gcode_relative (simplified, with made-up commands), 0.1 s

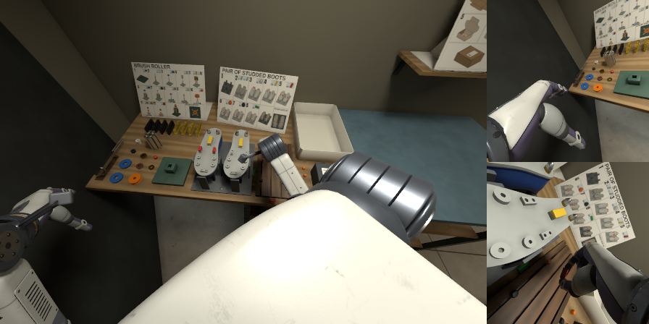R 377 -409 102, -13 -27 -96, 89 -45 1, 11, tips 15 30 124, 15 65 125, 6 45 63, -10 42 56, -22 42 51. L 497 197 253, 18 -9 -98, -98 -8 -18, 96, tips 15 12 123, 21 -106 124, 4 -106 125, -13 -107 122, -28 -104 102. Base. Head -40 54. Camera 106 -47 672, 45 -37 -81, -64 -77 0

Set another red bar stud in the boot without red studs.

T1 G91 G1 X13.4 Y14.5 Z11.6 A6.4 B-3.5 C-2.3 S0.0
